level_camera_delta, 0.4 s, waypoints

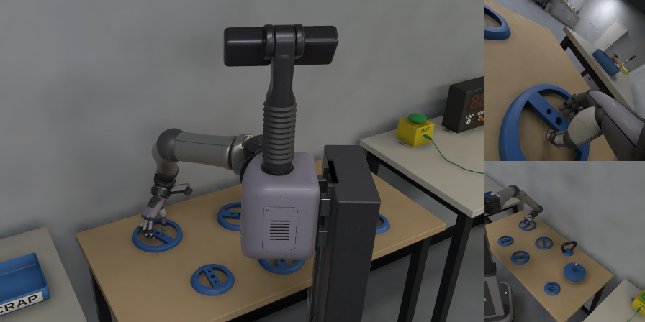R -263 1101 1414, 10 99 -8, -61 0 -79, 38, tips 13 14 104, 18 65 105, 4 65 105, -10 65 102. Base. Camera 1899, 0 51 86, 100 -1 0

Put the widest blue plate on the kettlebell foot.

R501503500501499501499t500500500i500500500m500500500r500500500 B500500500
